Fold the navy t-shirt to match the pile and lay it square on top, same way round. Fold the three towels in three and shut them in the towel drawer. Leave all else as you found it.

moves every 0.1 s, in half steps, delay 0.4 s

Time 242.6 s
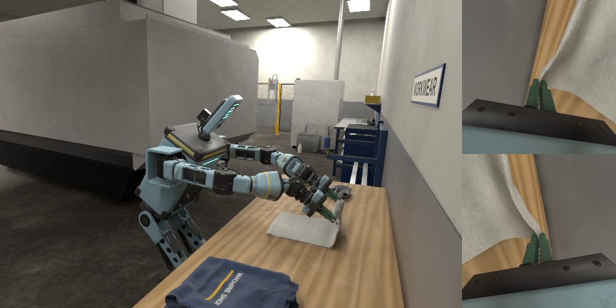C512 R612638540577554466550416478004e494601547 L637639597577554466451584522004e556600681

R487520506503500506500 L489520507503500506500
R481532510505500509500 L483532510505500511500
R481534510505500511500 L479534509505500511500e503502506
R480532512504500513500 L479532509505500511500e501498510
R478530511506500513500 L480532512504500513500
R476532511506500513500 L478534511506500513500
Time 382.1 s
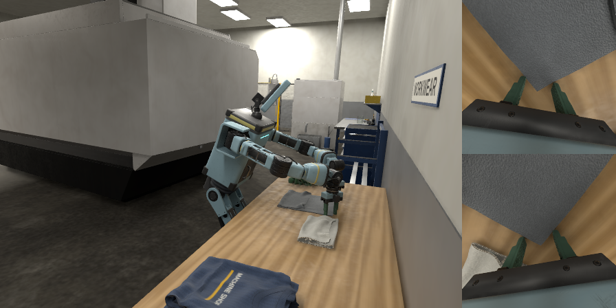C512 R638669627501600500593499537054e564599611 L665671691500600500464500593052e633601758

hold
hold
hold
hold
hold
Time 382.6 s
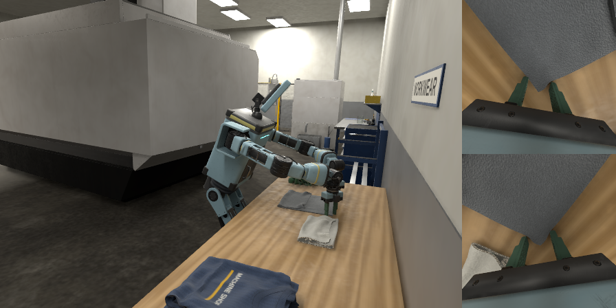C512 R638669627501600500593499537042e564599611 L665671691500600499464501593042e633601759

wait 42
R498506498500500502493 L500504502502500500492
hold
hold
L502504502
R498506498500500500494 L502504502500500500495
hold
hold
R499506496498502502494 L502504502502500500493
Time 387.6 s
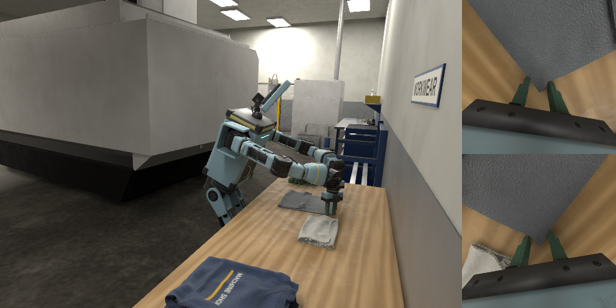C512 R638669627500600500593500537036e564599612 L665671691500600500464500593035e633601758

hold
hold
R498506498500500500494 L502504502500500500495
hold
hold
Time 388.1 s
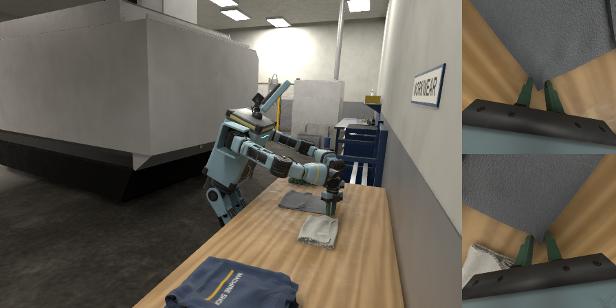C512 R639669627501600500593499537025e564599612 L665671691500600499464500593024e633601758

R497506496500500502493 L502504502502498500493
hold
hold
R498506498498500502494 L502504502500500498494
R498506498498500502494 L502504502500500498494
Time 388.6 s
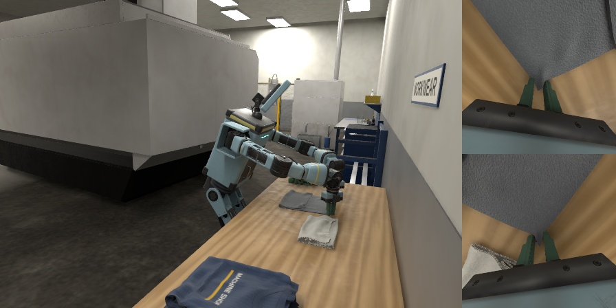C512 R639669627501600500593499537019e564599611 L665671690500600499464501593019e633601759

L501504504502500500500
hold
hold
hold
hold
